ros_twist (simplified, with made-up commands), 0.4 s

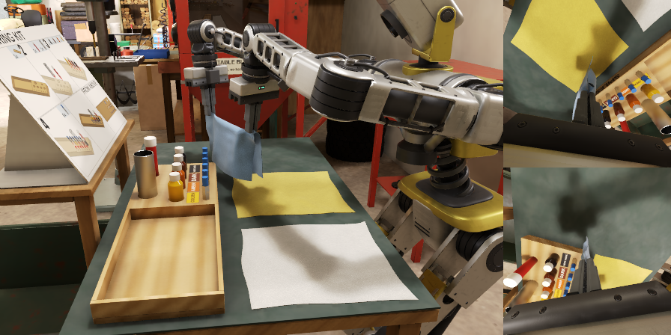R 473 -324 176, -3 9 -100, -93 -36 0, 2. L 406 -133 177, 6 -16 -98, 93 36 0, 2. Base. Camera 649 778 453, -24 -90 -37, -97 26 -1

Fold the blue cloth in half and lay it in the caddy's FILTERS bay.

right_twist: {linear: {x: 0.000, y: 0.000, z: 0.000}, angular: {x: 0.00, y: 0.00, z: 0.00}}
right_gripper: {position: 0.000}
left_twist: {linear: {x: 0.000, y: 0.000, z: 0.000}, angular: {x: 0.00, y: 0.00, z: 0.00}}
left_gripper: {position: 0.004}
cmd_vel: {linear: {x: 0.000, y: 0.000}, angular: {z: 0.000}}
